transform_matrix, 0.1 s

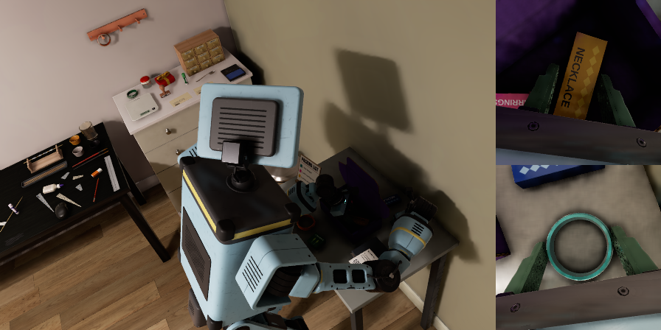R 616 -98 15, 8 49 -87, 99 -16 0, 74. L 466 2 25, 34 -37 -86, -75 -66 -1, 46. Base. Camera -86 -811 1392, 17 70 -70, 87 -44 -22
right matrix: 0.140 0.987 0.078 0.616 0.858 -0.160 0.488 -0.098 0.495 -0.001 -0.869 0.015; gripper: 0.074
left matrix: 0.565 -0.752 0.339 0.466 -0.652 -0.659 -0.375 0.002 0.505 -0.010 -0.863 0.025; gripper: 0.046
base: 0.000 0.000 0.000

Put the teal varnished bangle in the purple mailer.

right matrix: 0.144 0.987 0.070 0.615 0.859 -0.159 0.487 -0.098 0.492 -0.010 -0.871 0.013; gripper: 0.070
left matrix: 0.565 -0.752 0.339 0.467 -0.652 -0.659 -0.375 0.003 0.505 -0.009 -0.863 0.025
